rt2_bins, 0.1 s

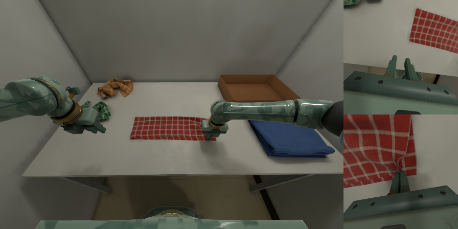R 462 -197 19, 3 0 -100, -2 -100 0, 2. L 397 281 183, 20 -9 -98, -2 -100 9, 22. Base. Head 0 49. Camera 151 0 554, 66 0 -75, 0 -100 0

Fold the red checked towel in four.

0 128 128 128 128 128 128 208 128 128 128 128 128 128 204 128 128 128 128 128
